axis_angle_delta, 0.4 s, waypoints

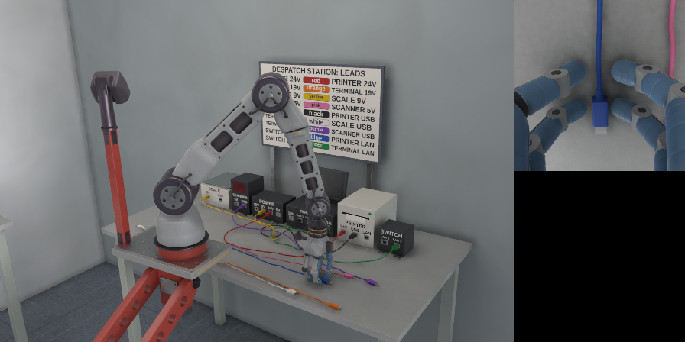R 477 -383 814, -1 0 -100, 99 -13 -1, 20, tips 19 -18 146, 18 18 146, -18 18 146, -18 -20 146. Base. Camera -838 -1025 1661, 80 52 -31, 54 -84 -4

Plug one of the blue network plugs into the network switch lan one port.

position: 0.0 0.1 -0.4; gripper: 1.3; thumb: 0.0 0.4 0.0; index: 0.0 -0.3 0.1; middle: 0.0 -0.3 0.1; ring: 0.0 0.4 0.0
base: 0.0 0.0 0.0
